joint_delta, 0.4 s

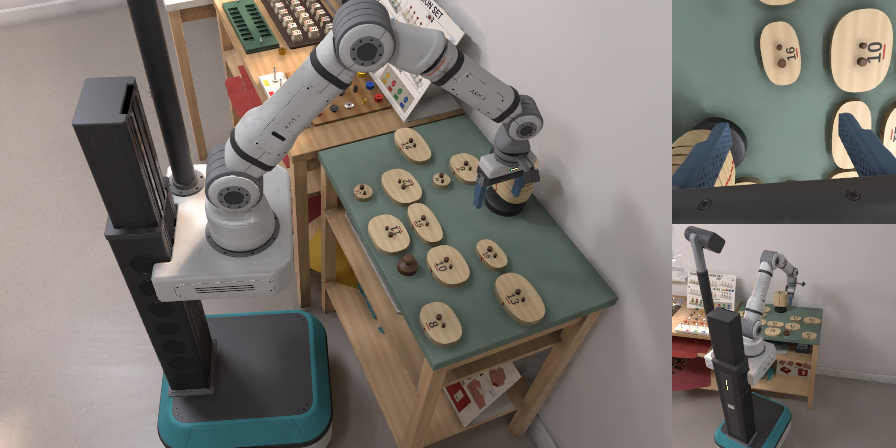R joints 0 33 94 0 52 74, 629 4 175, 1 0 -100, -96 -28 -1, 87. Torso joints 486. Base. Camera 183 -897 1156, 6 65 -76, 100 -8 1

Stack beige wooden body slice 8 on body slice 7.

R585478612498412416500 B500500500
